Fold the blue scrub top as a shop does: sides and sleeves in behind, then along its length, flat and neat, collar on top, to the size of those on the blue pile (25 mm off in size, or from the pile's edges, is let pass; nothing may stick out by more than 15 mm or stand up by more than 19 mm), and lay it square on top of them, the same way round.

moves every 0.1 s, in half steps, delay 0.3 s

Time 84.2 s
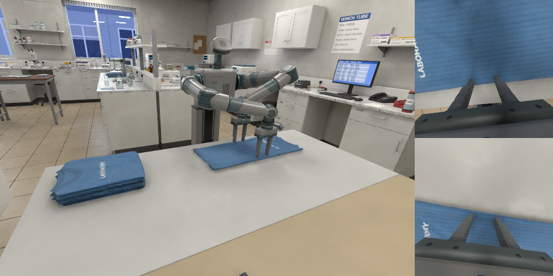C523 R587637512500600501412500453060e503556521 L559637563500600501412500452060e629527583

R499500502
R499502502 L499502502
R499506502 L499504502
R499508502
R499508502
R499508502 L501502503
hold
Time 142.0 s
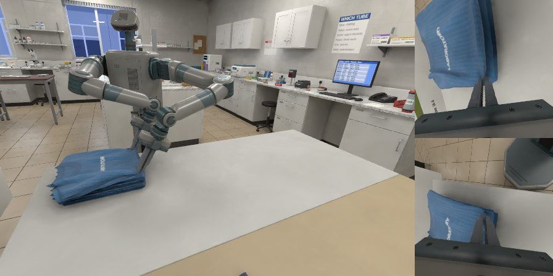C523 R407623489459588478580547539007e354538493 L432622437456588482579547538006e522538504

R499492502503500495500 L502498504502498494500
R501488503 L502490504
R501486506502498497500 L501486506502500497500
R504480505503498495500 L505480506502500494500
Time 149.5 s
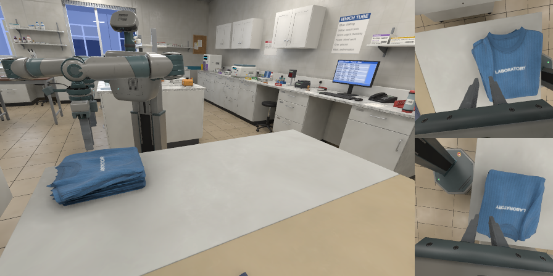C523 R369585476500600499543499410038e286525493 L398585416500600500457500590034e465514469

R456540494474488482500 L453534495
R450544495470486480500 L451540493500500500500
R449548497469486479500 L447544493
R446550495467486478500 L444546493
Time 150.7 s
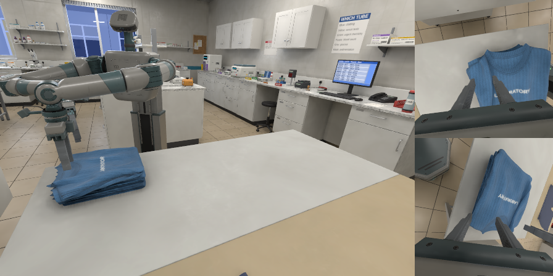C523 R348605472534585460551448432070e244550525 L375603412500600501457499590051e441525465

R475524498483492489500e470516559 L476522496
hold
R494506501 L496506499
R502500501498500499500
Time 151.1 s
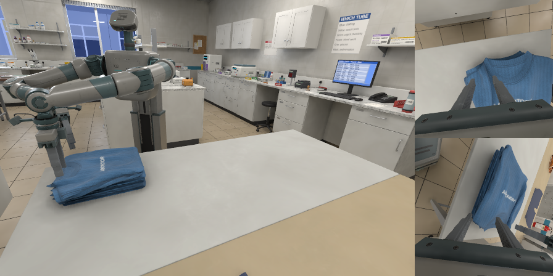C523 R340612471546574451549432445070e233556544 L367610411500600501457499590051e431529466

hold
hold
hold
hold
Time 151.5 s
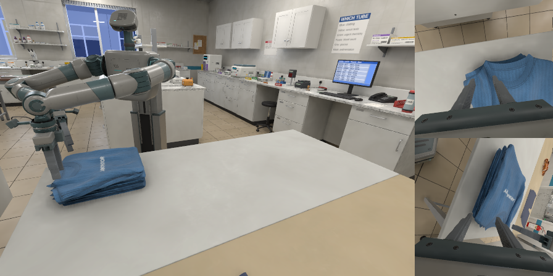C523 R339614471549571449548430448070e232557546 L366611410500600501457500590051e430530466

hold
R506498502 L505496503
hold
hold
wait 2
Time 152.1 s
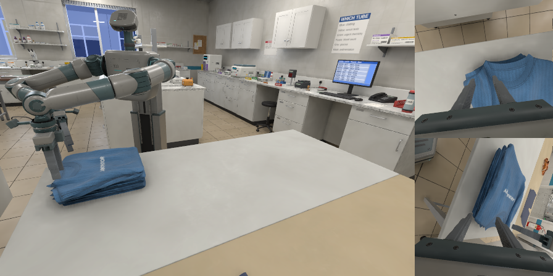C523 R339614471549571449548429448070e232557546 L366611411500600500457500590051e430530466

R503504502 L502504501
R504512501 L502510501
R507520500 L503518502
R509524497497500501500 L503522502
R513524495 L503526502
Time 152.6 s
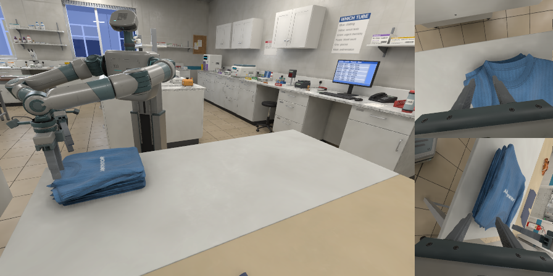C523 R339615471549571449548430448070e232558546 L366612410500600501457500590051e430530466

R514524493 L502528501
R517514490 L502528501
R519508486 L502526501
R522498481 L503522502
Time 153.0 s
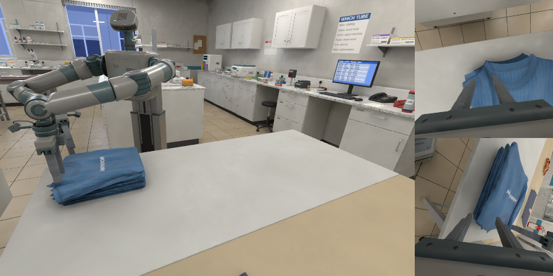C523 R341619470549570448548429449070e234561545 L366616410500600501457500590051e429533466

R525494478e521500466 L503520502
R525490478 L503516502
R523490480 L503510502
R517490482 L503506502
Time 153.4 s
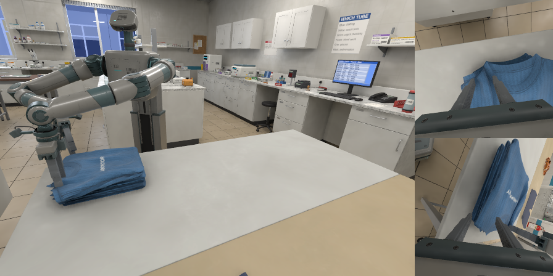C523 R344620467549570448548429449070e237563542 L366620410500600501457499591051e429536466

R513492487
R511492491 L502502504
R509492494
hold
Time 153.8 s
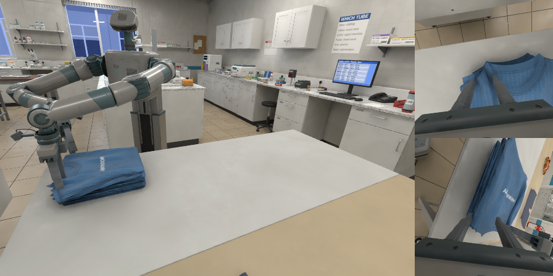C523 R346619464549571448548429449070e239563538 L366622410500600501457500590051e428537467

R506494499 L502498501
hold
hold
hold
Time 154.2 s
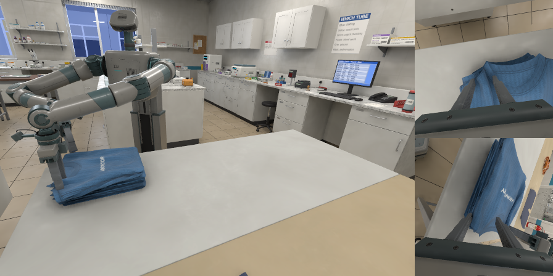C523 R347618463549570448548429449070e240563537 L366622410500600500457500590051e428537467

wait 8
R502498501500500500497 L503498502498500499497
hold
R502498501499500502497 L502498504500500500497
hold
R503498502500500500497 L502498504500500500497
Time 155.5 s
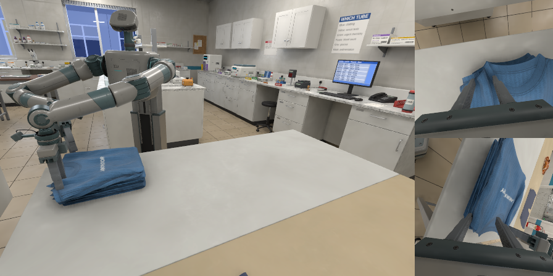C523 R348618462549570448548429449067e240563537 L366622410500600500457500590048e428537467

hold
R502498501500500500497 L502498501500500500497
hold
R502498501500500500497 L502498501499500502497
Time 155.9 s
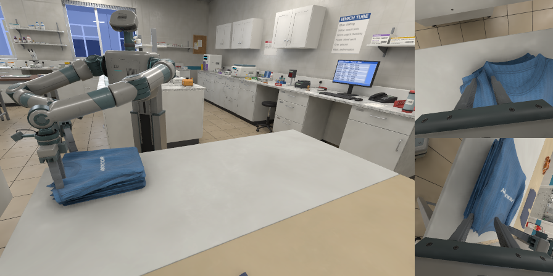C523 R348618462549570448548429449061e240563537 L366622410500600500457500590042e428537467

hold
R503498502500500500497 L503498502500500500497
L503496502500500500500
R502498501500500500497 L502496504500500500497
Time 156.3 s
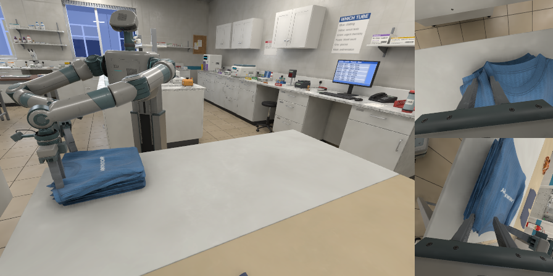C523 R348618462549570448548429449055e240563537 L366622410500600500457500590036e428537467

hold
R502498501500500500497 L503498502500500500497
hold
R502498504499500502497 L503498502500500500497
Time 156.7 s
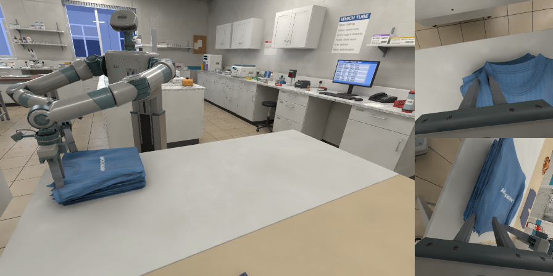C523 R348618462549570448548429449049e240563537 L366622410500600500457500590030e428537467

L501498503
R503498502500500500497 L501498503500500500497
R502498501
R502498501500500500497 L502498504500500500497
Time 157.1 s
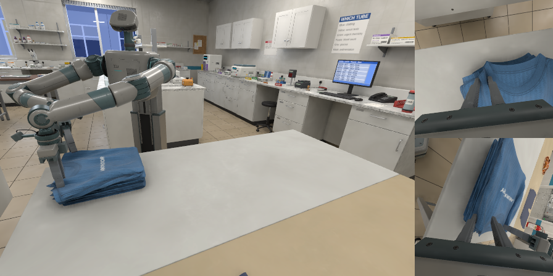C523 R348618462548571448548429449043e240563537 L366622410500600500457500591024e428537467

hold
R502498501500500500497 L503498502500500500497
hold
R502498501500500500497 L503498502499500502497
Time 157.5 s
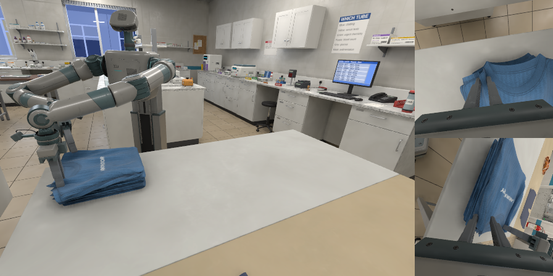C523 R348618462549571448548429449037e240563537 L366622410500600500457500591018e428537467

hold
R503498502499500502497 L502498504500500500497
L502496501500500500500
R503498502500500500497 L501496503500500500497
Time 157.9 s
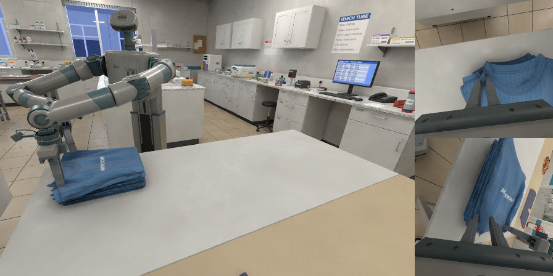C523 R347618462549570448548429449031e240563537 L366623410500600500457500591012e429537467

hold
R501498503500500500497
L503498502
R502498501500500500497 L503498502500500500497
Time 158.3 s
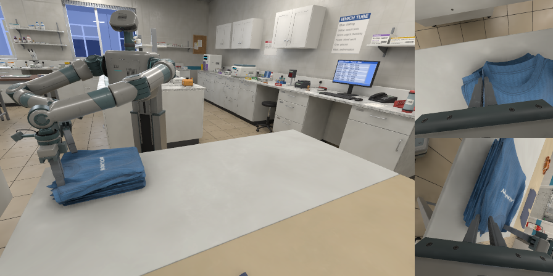C523 R348618462548571448548429449025e240563537 L366622410500600500457500591004e428537467

hold
R502500501500500500497
L502498501500500500507
R503498502500500500497
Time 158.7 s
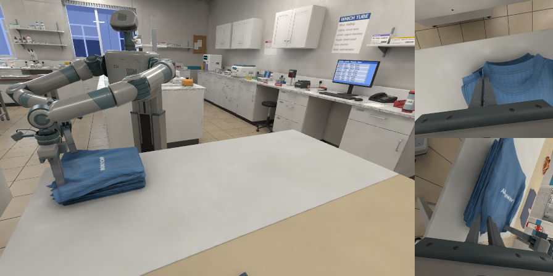C523 R348618462548571448548429449019e240563537 L366622410500600500457500590003e428537467

hold
R503498502500500500497 L502498504
hold
R502498501500500500497
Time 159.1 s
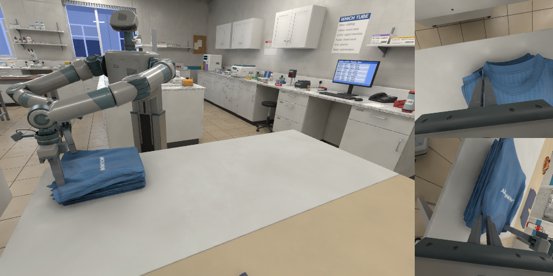C523 R348618462549571448548429449013e240563537 L366622410500600500457500591004e428537467

hold
R502498501499500502497
hold
hold
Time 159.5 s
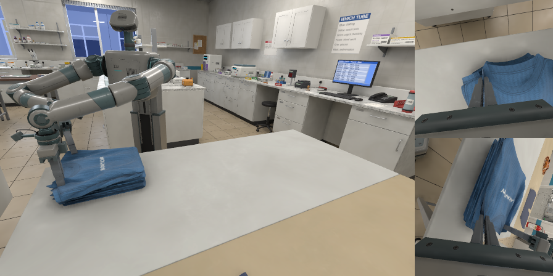C523 R348618462549571448548429449005e240563537 L366622410500600500457500591004e428537467

hold
R503500502
R504502501500500500507
R506504499
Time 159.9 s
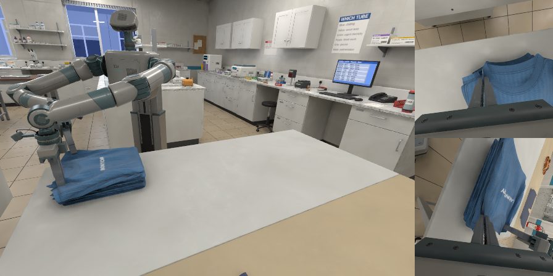C523 R348618462548571448549429449004e240563537 L366622410500600500457500591004e428537467

R507506497
R507506497
R507504497
R504502498
hold
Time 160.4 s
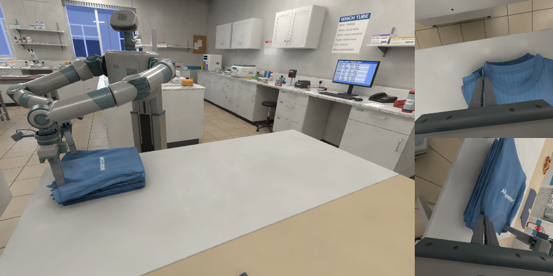C523 R348619462548571448548429449004e241564536 L366622410500600500457500591004e428537467

hold
hold
hold
hold
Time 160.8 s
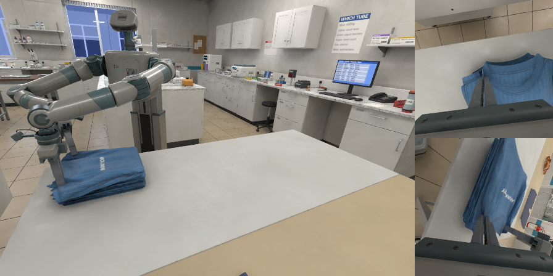C523 R349619461548571448548429449004e241564536 L366622410500600500457500591004e428537467

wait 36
R503494502499496502500e499488494 L503492502499500502500
R502490504496494502500e500484493 L503488502498500503500
R502486504494492505500 L505482503497500505500
R503484507494492505500 L507480504497500508500
R503482507493490507500 L508476506497500508500
R503480509493490507500 L508474506496500509500
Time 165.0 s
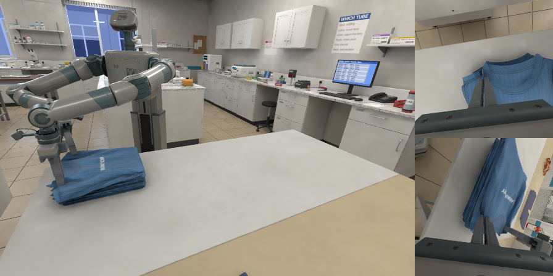C523 R349618461549570448551429451004e241562535 L367621410499600499457500590004e430536466

R503478509492488509500 L508472506496500509500
R505476511492486509500 L510470507496500509500
R506476509490486510500 L513468506496500509500
R508476510490486510500 L513468506495500511500
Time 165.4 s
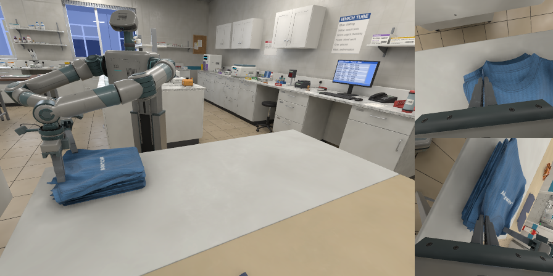C523 R349616463549570448556429457004e240560535 L368618411495600497458500591004e437534466

R508476510489486512500 L513466506495500511500
R509472511489484512500 L514466507497500512500
R512472511488482514500e504468481 L516462508497500512500
R512472511488480514500 L518462510497500515500
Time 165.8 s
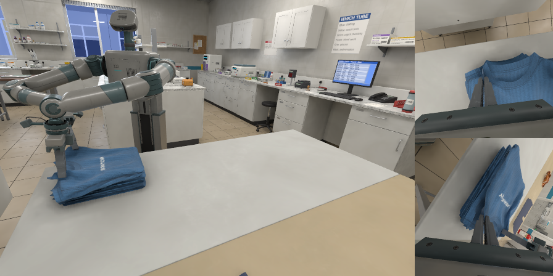C523 R349612464549570448563431465004e240557534 L369613411489599494457500590004e445531466

R514470512487478515500 L522460510496500517500
R515470513487478515500 L524458511498502518500
R519468515484478516500 L524456511498502518500
R520468516484478516500 L527458514499502519500
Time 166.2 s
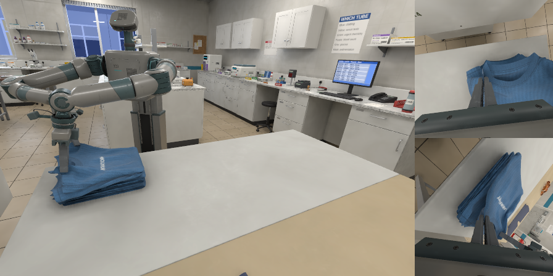C523 R351607465549571449572434477004e240552531 L372607413481598492457499590004e454529466

R522470517483476518500 L529460515498502521500
R525472517483476518500 L531462514498502521500
R526474518482474519500 L533466515495502521500
R528476519482472519500e516470472 L535468516495502521500
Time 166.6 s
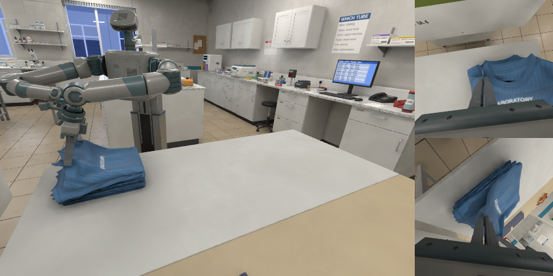C523 R354603467549571449579440492004e241548528 L376600414471595491459496591004e466528468

R530480520480470523500e519470469 L536472518493502524500
R533482520478468521500e521468469 L540474520494502527500
R537482520477468523500 L541476521494502527500
R537484520477466523500 L545478523494504527500e583516542
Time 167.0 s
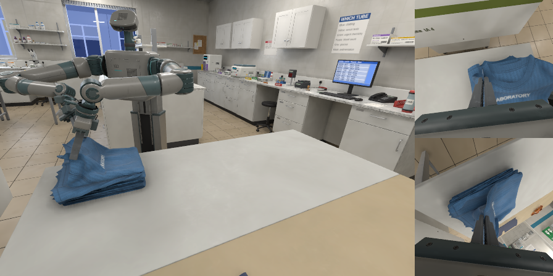C523 R358599470549571449585449510004e244544524 L381595416460591489460494592004e478529472

R539484521479466524500 L545478523491504528500e581518545
R539486521479466524500 L545482523491502528500e578522548
R539488521477468523500 L545484523491502528500e577532554
R539492521477468523500 L545488523492502526500
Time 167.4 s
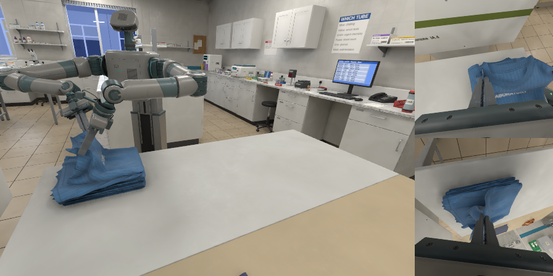C523 R364597473549571449587463532004e248540518 L388592420446583486463491592004e493532479

R539494521477468523500 L545492523492502526500
R537496520478468521500 L543494522490502525500
R533498520480470523500 L541498521490502525500
R533502520481472521500e540474467 L539500521490502522500
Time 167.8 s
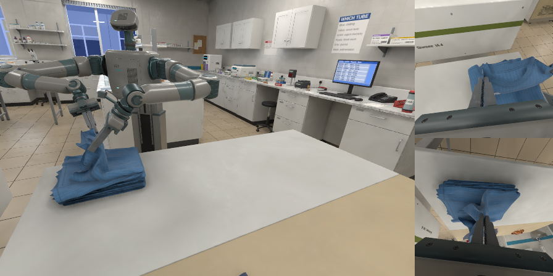C523 R371595476549571449583480552004e254535512 L396590423434573483465490593004e506537488

R531504519481472521500 L537504520490500522500
R531506519481472521500 L537506520490500522500
R529508517482472519500 L535508519491500520500
R528508516482474519500 L535510519491500520500
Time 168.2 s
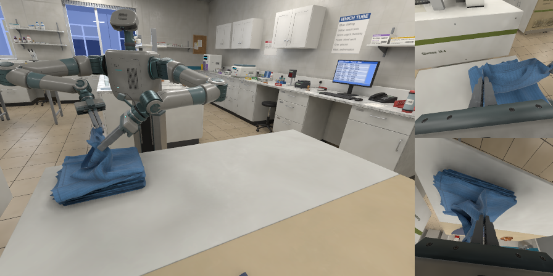C523 R377595478548571449575497566004e261532507 L402590426425563480467491594004e515542498

R528510516483476518500 L533512520490500518500
R525512517484476516500 L531512519490500518500
R523514516484478516500e536490479 L529514517490500518500
R522512515485478514500e534490482 L529514517492500516500
